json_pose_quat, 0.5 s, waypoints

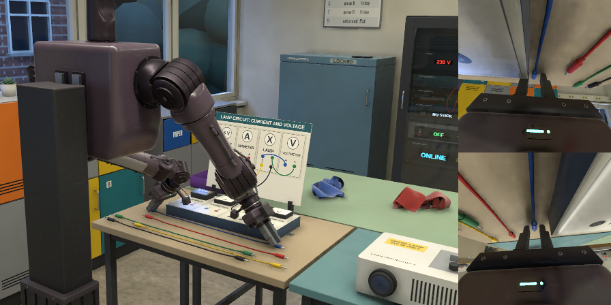R 532 -250 872, 4 -64 -76, 100 2 3, 20. L 552 286 869, 1 65 -76, -100 2 0, 23. Base. Camera -906 -1023 1546, 81 54 -23, 56 -83 2
{"right": {"position": [0.532, -0.250, 0.872], "rotation": [0.255, 0.661, 0.667, -0.230], "gripper": 0.020}, "left": {"position": [0.552, 0.286, 0.869], "rotation": [0.245, -0.656, 0.672, 0.242], "gripper": 0.023}, "base": [0.000, 0.000, 0.000]}

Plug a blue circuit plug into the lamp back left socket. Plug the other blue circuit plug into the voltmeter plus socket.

{"right": {"position": [0.531, -0.250, 0.868], "rotation": [0.256, 0.661, 0.667, -0.229], "gripper": 0.000}, "left": {"position": [0.551, 0.286, 0.865], "rotation": [0.246, -0.656, 0.672, 0.240], "gripper": 0.000}}
